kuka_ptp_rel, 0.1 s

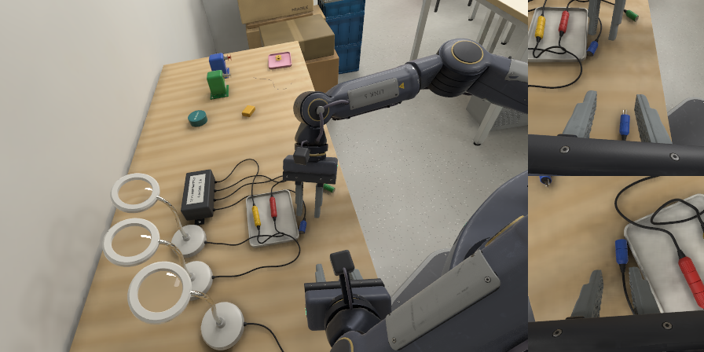R joints -29 86 56 41 141 -76 114, 412 324 22, -33 43 -84, 79 61 0, 28. L joints 80 -1 4 120 43 72 41, 264 404 74, 61 -48 -63, -62 -78 -1, 42. Torso joints 379. Camera 128 578 576, 59 -33 -74, -62 -77 -15

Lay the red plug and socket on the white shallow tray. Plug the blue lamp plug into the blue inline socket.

R: PTP_REL {A1 0.14, A2 -0.04, A3 -0.01, A4 0.26, A5 -0.01, A6 0.13, A7 0.04}
L: PTP_REL {A1 0.40, A2 0.72, A3 -0.58, A4 0.56, A5 -0.10, A6 -0.43, A7 -1.53}
